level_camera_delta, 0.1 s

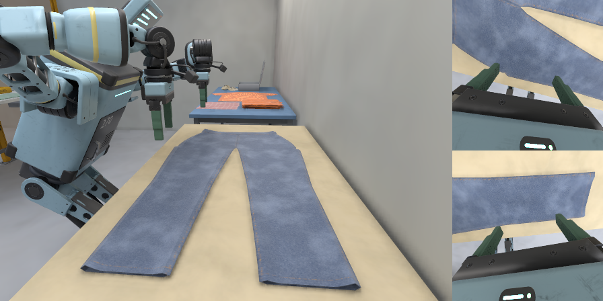R -164 176 657, 0 100 0, 1 0 -100, 110. L -94 176 1085, 0 100 0, 1 0 -100, 110. Base. Camera 405, 0 34 94, 100 1 0

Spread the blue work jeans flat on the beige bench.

R500500499 L500500499500500500500 B524467488
